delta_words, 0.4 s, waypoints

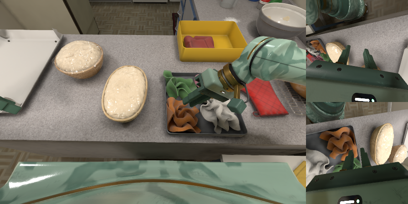R 118 362 209, -55 84 -1, -84 -55 -3, 21. L -372 298 159, 35 94 1, -83 30 47, 40. Base. Head 0 60. Camera 501, 0 87 50, 100 0 0

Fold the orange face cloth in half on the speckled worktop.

R left 26 down 56 near 1 tipaway 0 close 3 L right 0 B500500500
